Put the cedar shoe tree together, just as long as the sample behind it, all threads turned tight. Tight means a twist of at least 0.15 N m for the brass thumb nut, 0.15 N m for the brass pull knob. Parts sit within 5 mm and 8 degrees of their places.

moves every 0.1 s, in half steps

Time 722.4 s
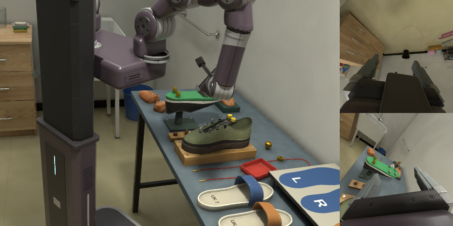C526 R547609559492522597555420523094e550528504 L362662664436575513480500402094e402550652

R496500541498458446500
R495500542500460447500
R493500543503458448500
R492500541507456447500
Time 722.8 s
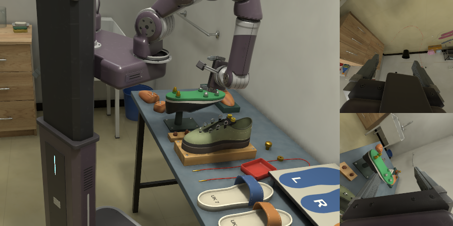C526 R546610568471530591508406534094e556524519 L362662664436575513480500402094e402550652

R490500542509456448500
R488502542511456447500
R488502542514456448500
R489502540516454449500
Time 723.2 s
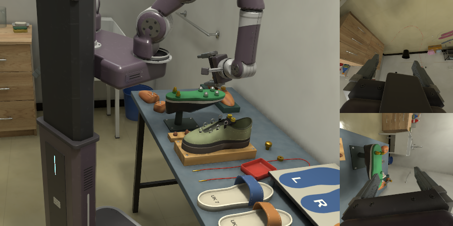C526 R544610578455538581460410519094e558521533 L362662664436575513480500402094e402550652

R488504541519452450500
R488506541520452452500
R487506539523452453500
R485506540527450453500
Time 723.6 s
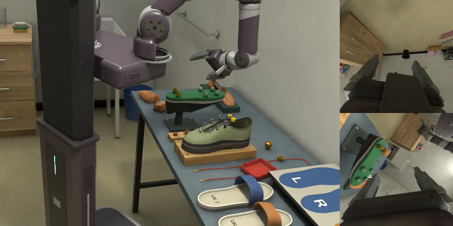C526 R541612587442546567428432484094e557519547 L362662664436575513480500402094e402550652

R485506540528450455500
R483508540531450456500
R484510542532448455500
R484512542533446457500
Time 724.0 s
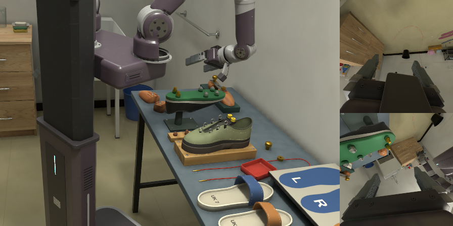C526 R538614595435552556424462447094e554518559 L362662664436575513480500402094e402550652

R485512540534446458500
R482514539537446459500
R482516539538446463500
R482520539540444462500
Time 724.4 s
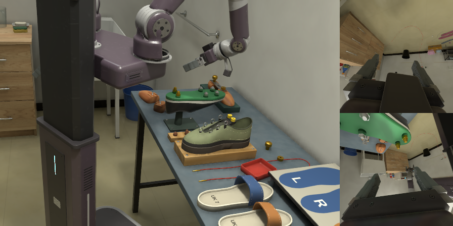C526 R534618606432560541454508411094e550519570 L362662664436575513480500402094e402550652

R480522538541444464500
R480524538542444466500
R479526536542444466500
R479530536544442465500
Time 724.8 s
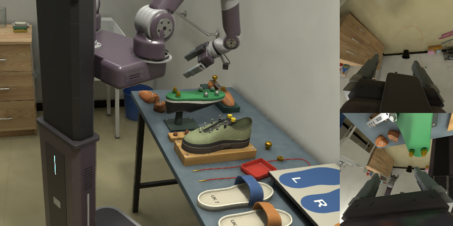C526 R530623614432566531496540408094e545521580 L362662664436575513480500402094e402550652

R480532533545442469500
R480536533545440469500
R481540531545440469500
R480542529544440471500
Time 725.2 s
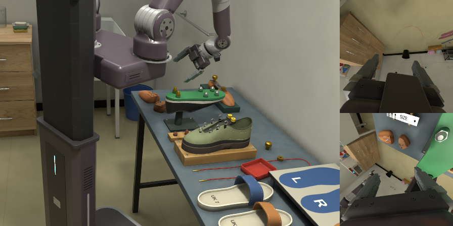C526 R525632623437574524552563442094e541526588 L362662664436576513480500402094e402550652

R479544527544438471500
R481546526546438471500
R483548525547438472500
R484548523545438473500
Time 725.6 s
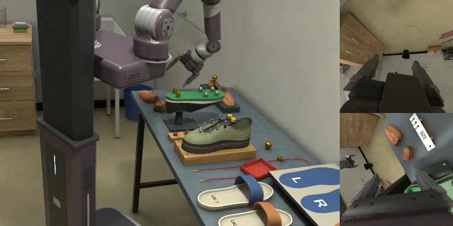C526 R521642629442579520580560497094e536534595 L362662664436576513480500402094e402550652

R484550523543438474500
R486552522543438474500
R485554520544436471500
R487554519542436472500
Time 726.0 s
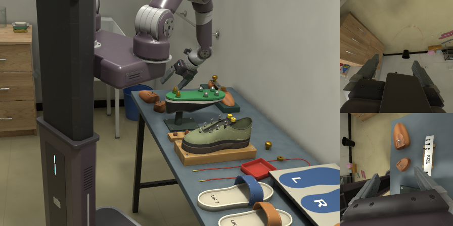C526 R517653634447583520579539547094e532543599 L362662664436576513480500402094e402550652

R488552518541438473500
R489550516538442477500
R494538511527456481500
R496522506517474488500
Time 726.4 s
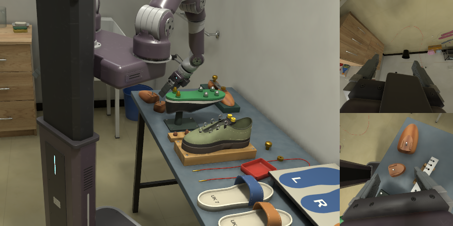C526 R514665639454586521549505587094e527552601 L362662664436576513480500402094e402550652

R498508501508488494500
R499502498
hold
R501498497
hold
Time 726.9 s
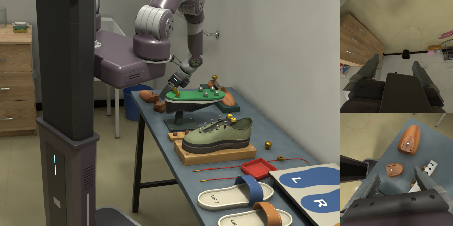C526 R514666639455587521544500590094e527553601 L362662664436576513480500402094e402550652

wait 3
R500498496
hold
hold
R501498497
hold
hold
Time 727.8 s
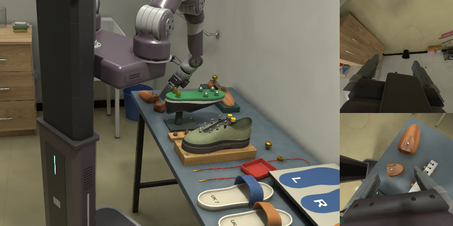C526 R514666639455587522544501590094e527553601 L362662664436576513480500402094e402550652

R495510498
R489524500
R482544504
R479558507502498499500
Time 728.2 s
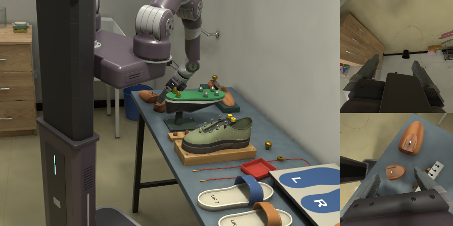C526 R511674640455587521544501590094e526558603 L362662664436576513480500402094e402550652

R481558506
R484550503
R491534500
R497518499
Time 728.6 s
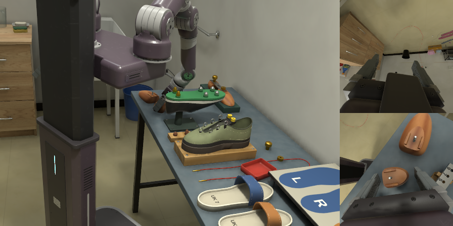C526 R508684641455587521543500590094e524569604 L362662664436576513480500402094e402550651

R499506498
hold
hold
R499498498500500500460
R501498497500500500460
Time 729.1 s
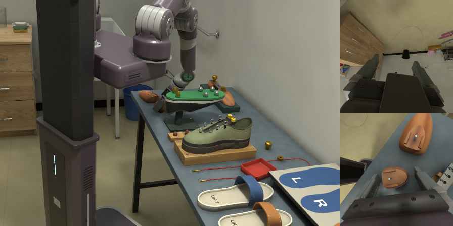C526 R508684641455587521543500590085e523570604 L362662664436576513480500402094e402550652

R501498497500500500460
R501498497502500499490
R499494498500500500490
R499488498498502501490
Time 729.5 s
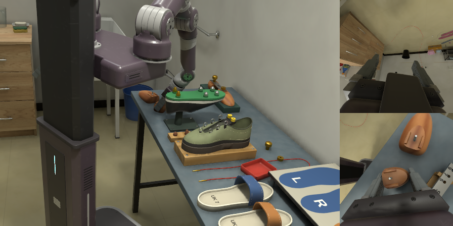C526 R508684641455587522543500590066e523569604 L362662664436576513480500402094e402550652

R497474497495510498500
R493456499489522494500
R488442497481536493500
R481436497475548489500
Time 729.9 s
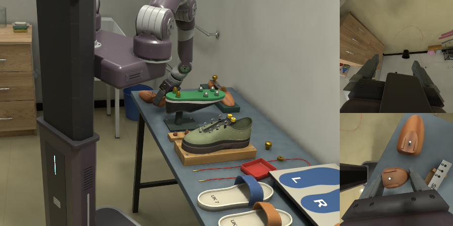C526 R507677641461589521554504584066e520558605 L362662664436575513480500402094e402550652

R475434498475554487500
R469432499478558486500
R465436500482558484500
R465440500486560484500
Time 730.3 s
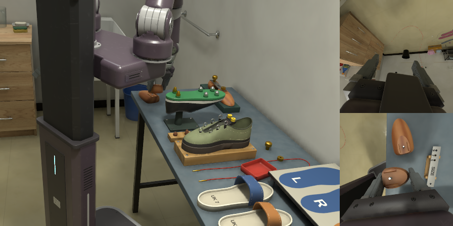C526 R501661642482597518588507548066e507539608 L362662664436575513480500402094e402550652

R475456498493562484500
R491482495500562485500
R512508492503564488500
R532530492506564489500
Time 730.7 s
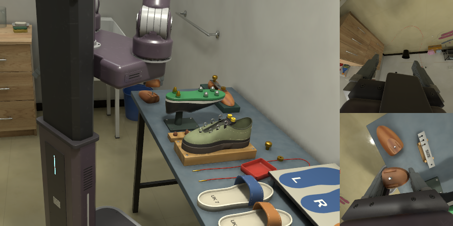C526 R499656642502598520600497501066e497534607 L362662664436576513480500402094e402550652

R541544493510564489500
R542548492514564487500
R539550494517564488500
R533552496521562488500
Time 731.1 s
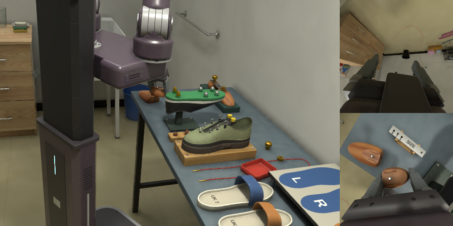C526 R508667640522595523587491452066e495547602 L362662664436576513480500402094e402550652

R531552497524558489500
R529552496526554490500
R522542495523544492500e488560492
R514528496515528495500
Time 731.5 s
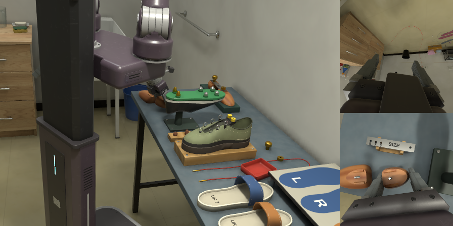C526 R514678640539588527560497420066e492563598 L362662664436576513480500402094e402550651

R506514499508514499500
R502504499
hold
hold
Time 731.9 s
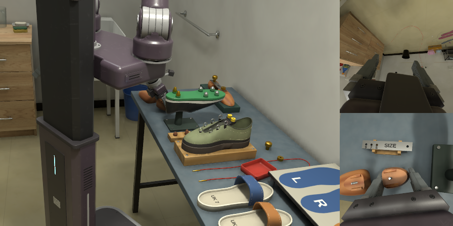C526 R514680640541587527555500417066e492566598 L362662664436576513480500402094e402550651

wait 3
R503504497
R506508495502498499500
R510514493
R509518491500498500500
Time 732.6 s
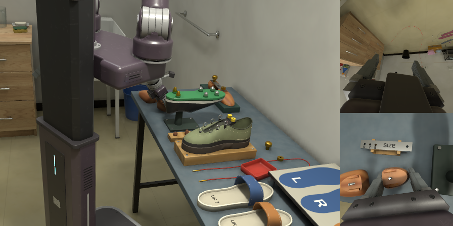C526 R516682639541587528556500417066e493568597 L362662664436576513480500402094e402550651

R506514493
R503506497
hold
hold
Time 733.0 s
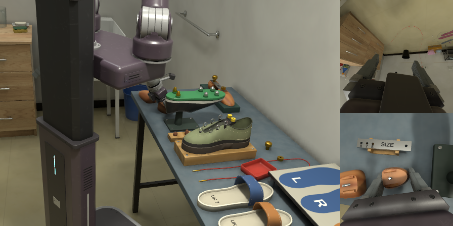C526 R516684639542586528557500418066e493569597 L362662664436576513480500402094e402550651

hold
hold
hold
R501504497501500502521 L502498499500500500460
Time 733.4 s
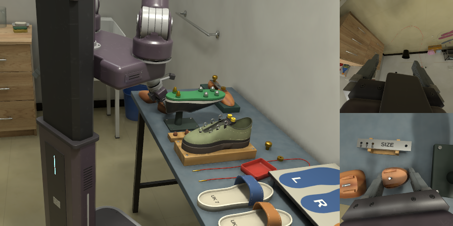C526 R516684639542586528557500418066e493569597 L362662664436576513480500402094e402550651

L502498499500500500460
L501498497500500500465
hold
R499492498 L510498498
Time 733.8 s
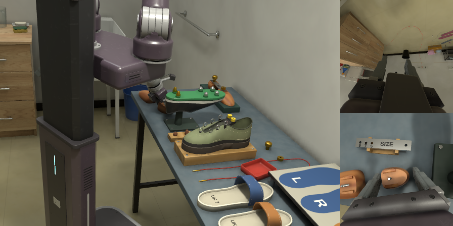C526 R516685639541587528557500418087e493570597 L362662664436576513480500402050e402550651

R498480495 L525498497
R495462494 L550498495
R494440492 L580498493
R498422495 L598496493
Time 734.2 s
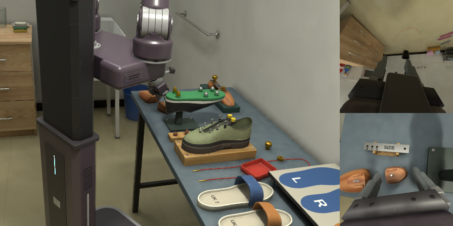C526 R515674638541587529557500418087e493562595 L376662663436576513480500402050e411550654

R507408501 L606496492
R520400504 L608498491500500500500
R530398508e508450494 L608500491500500500500e618504519
R543404507 L609500493502496499500
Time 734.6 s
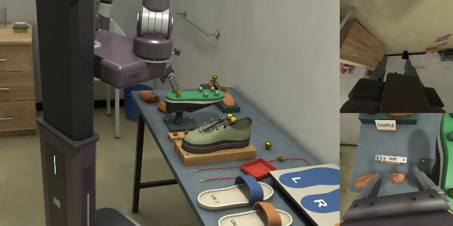C526 R520653640541587529557500418087e495543591 L401662662435575513480500402050e436550658

R560414502 L609500495506490495500
R575434491 L611502494514482487500
R589450480499502498500 L613502493521470479500
R596468466502510499500 L612504491526460475500
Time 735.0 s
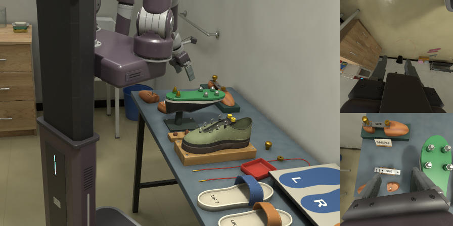C526 R537640637541587528556501417087e504531586 L426662660441580512498514401050e458548654

R599480456505522502500 L615504492527454473500
R599488447509538505500 L616506494527450473500
R596494441510554507500 L616506494525448473500
R595498438512566508500 L618506493523448474500
